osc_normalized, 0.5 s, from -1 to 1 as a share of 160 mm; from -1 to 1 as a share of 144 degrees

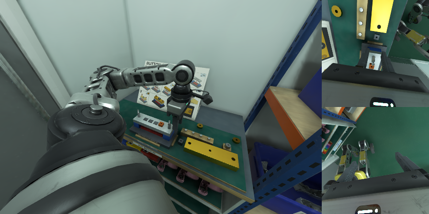R 200 -299 1053, 0 0 -100, 0 -100 0, 110. L 310 307 943, 0 0 -100, -89 -46 0, 34. Base. Head 58 35. Camera 87 75 1251, 43 69 -58, 85 -53 0

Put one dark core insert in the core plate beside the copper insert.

[0.000, 0.000, 0.000, 0.000, 0.000, 0.000, -1.00, 0.057, -0.097, -0.335, 0.000, 0.000, -0.004, 0.38, 0.000, 0.000, 0.000, 0.000, 0.000]
